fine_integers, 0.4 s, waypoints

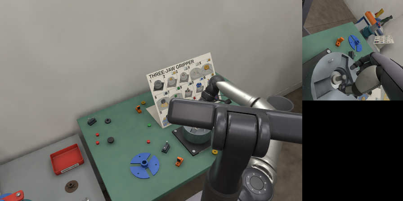R 471 -321 968, 0 0 -100, -1 100 0, 27, tips 12 12 105, 13 65 105, 5 37 62, -8 34 55. Base. Camera -79 202 1721, 69 -35 -64, -49 -87 -5
47103,-32075,96778,-215,31381,-38,2665,1232,1155,10461,1251,6509,10508,506,3651,6187,-843,3375,5516,0,0,0

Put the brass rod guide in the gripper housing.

47123,-32082,98590,-213,31399,-30,2463,1228,1345,10412,1247,6441,10507,479,3658,6173,-845,3413,5499,2,4,-3
